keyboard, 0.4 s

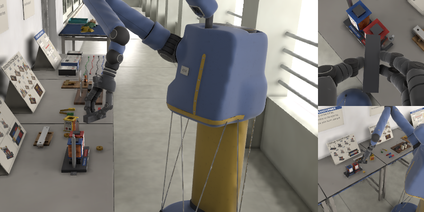R -252 603 1612, -27 90 -34, -79 -1 62, 24, tips 0 -22 175, 15 24 178, -15 24 178. Base. Camera 780, 1 33 95, 100 -4 0

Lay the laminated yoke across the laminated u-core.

> a13 r7 s53 q17 x15
